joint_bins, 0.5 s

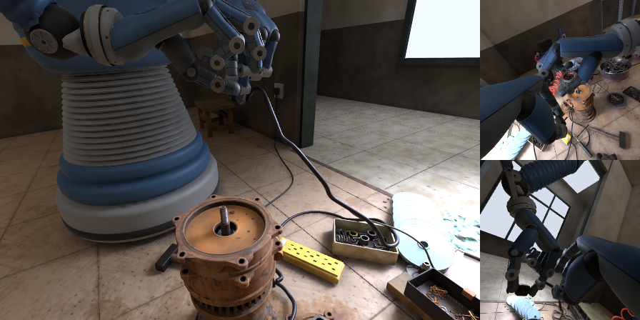R joints 86 4 29 96 -65 60 -11, 526 187 505, 17 70 -69, 39 59 70, 36, tips 26 44 198, 41 106 200, 11 106 199, -18 65 106. L joints 107 2 -2 133 -14 65 7, 445 221 458, -1 -17 -99, -100 9 0, 13, tips 24 -47 198, 28 -101 200, 11 -72 101, -19 -69 90. Torso joints 26. Camera 974 -58 546, -81 42 -41, 48 87 -6

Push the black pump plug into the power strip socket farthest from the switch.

113 116 131 103 133 122 137 60 128 128 128 128 128 128 128 128 128 128 128 128 128 128 128 128 128 128 128 0 128 128 128 128 128 128 128 128 128 128 128 128 128
